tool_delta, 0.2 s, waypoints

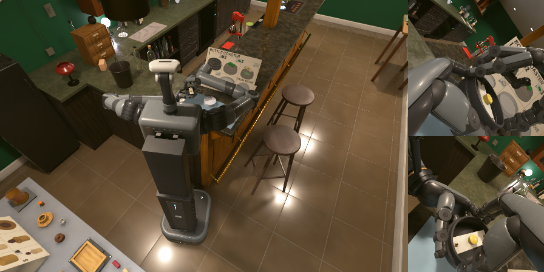R -93 1003 1217, -1 100 3, -83 -2 56, 81, tips 17 2 124, 28 100 125, 6 100 125, -13 40 66. L -99 1035 1222, 98 0 18, 17 -11 -98, 60, tips 16 6 124, 28 -96 125, 6 -45 64, -14 -43 56. Base. Camera 1131, 0 78 62, 100 0 0

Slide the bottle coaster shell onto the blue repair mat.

R500500500500500500484t501519500i499491502m500489500r500500498 L500500500500500500485t503478503i498524499m500500500r500500500 B500500500
